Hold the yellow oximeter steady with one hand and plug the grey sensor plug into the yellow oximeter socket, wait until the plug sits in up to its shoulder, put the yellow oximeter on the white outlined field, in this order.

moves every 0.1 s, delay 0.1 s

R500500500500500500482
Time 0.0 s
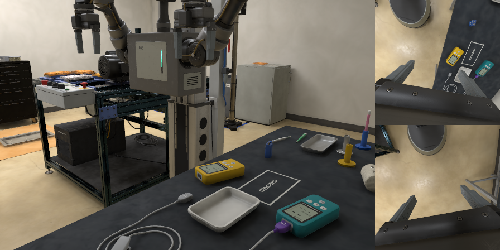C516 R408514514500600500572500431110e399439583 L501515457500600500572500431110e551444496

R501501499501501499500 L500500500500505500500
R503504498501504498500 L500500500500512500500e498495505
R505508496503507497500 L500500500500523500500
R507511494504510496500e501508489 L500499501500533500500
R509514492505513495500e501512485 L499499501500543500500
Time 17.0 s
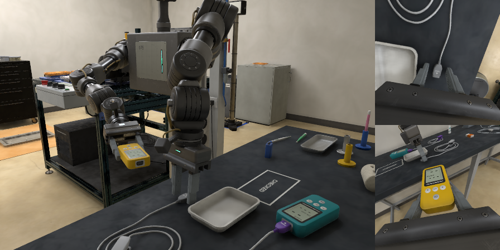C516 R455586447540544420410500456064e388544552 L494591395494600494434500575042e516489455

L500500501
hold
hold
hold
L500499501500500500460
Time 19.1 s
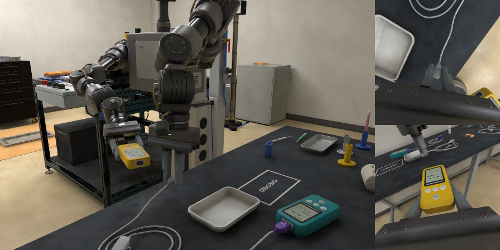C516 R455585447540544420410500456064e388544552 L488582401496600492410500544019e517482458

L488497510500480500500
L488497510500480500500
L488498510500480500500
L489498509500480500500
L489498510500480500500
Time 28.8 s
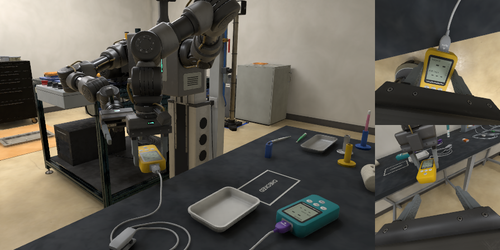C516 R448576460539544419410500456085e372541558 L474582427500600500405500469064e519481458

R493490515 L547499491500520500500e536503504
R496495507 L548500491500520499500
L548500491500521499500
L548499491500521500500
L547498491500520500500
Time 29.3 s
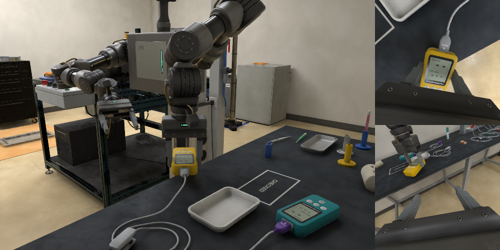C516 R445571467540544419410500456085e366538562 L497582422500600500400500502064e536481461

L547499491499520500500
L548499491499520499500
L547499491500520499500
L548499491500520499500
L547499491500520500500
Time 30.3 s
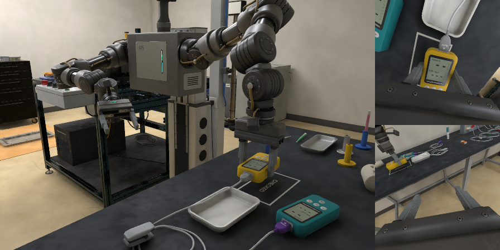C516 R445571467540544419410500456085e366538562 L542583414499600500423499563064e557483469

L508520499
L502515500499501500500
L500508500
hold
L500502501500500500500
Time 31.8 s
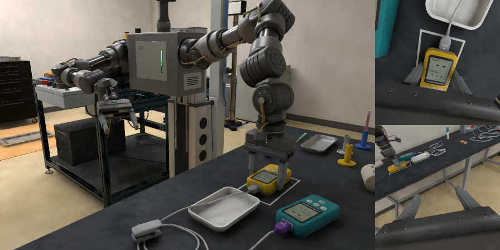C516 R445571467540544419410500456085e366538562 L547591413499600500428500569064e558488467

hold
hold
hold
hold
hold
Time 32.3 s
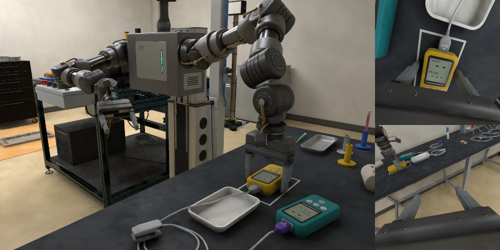C516 R445571467540544419410500456085e366538562 L547591413499600500428499569086e558488467

L500497501
L500489501
L499479503
L497467510
L495461518
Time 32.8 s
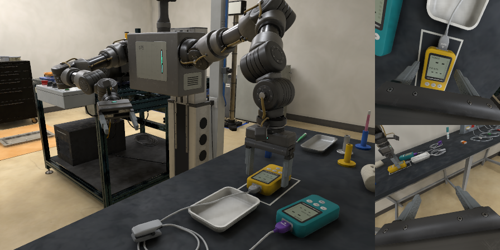C516 R445571467540544419410500456085e366538562 L546586413499600500428500569086e558486468

L494462526
R500500501 L493469531e520481523
L494478529
L495485522
L497492513
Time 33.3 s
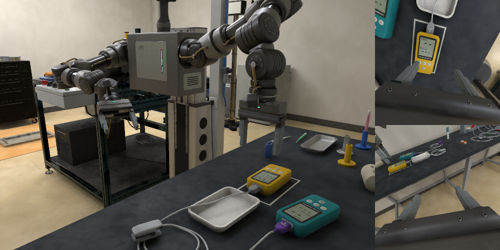C516 R445571467540544419410500456085e366538562 L544571425499600499428500569086e566476478

hold
hold
hold
hold
hold
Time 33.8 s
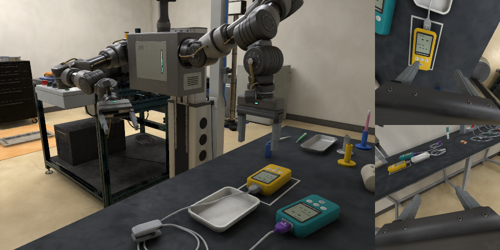C516 R445571467540544419410500456085e366538562 L543570427499600500428500569086e567474480

hold
hold
hold
hold
hold
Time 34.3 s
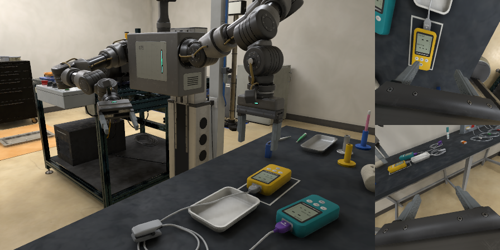C516 R445571467540544419410500456085e366538562 L543570427499600500428500569086e567474480

hold
hold
hold
hold
hold
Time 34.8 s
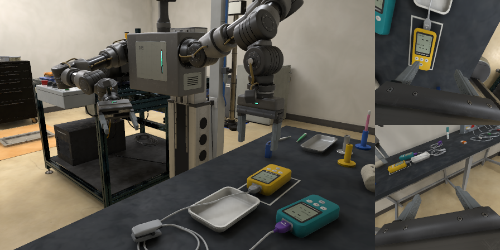C516 R445571467540544419410500456085e366538562 L543570427499600500428500569086e567474480

hold
hold
hold
hold
hold
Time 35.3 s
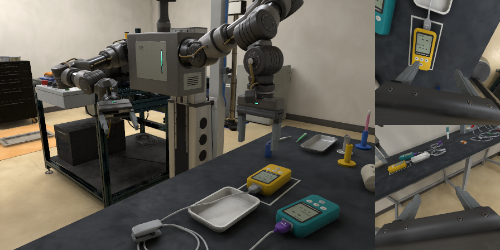C516 R445571467540544419410500456085e366538562 L543570427499600500428500569086e567474480

done
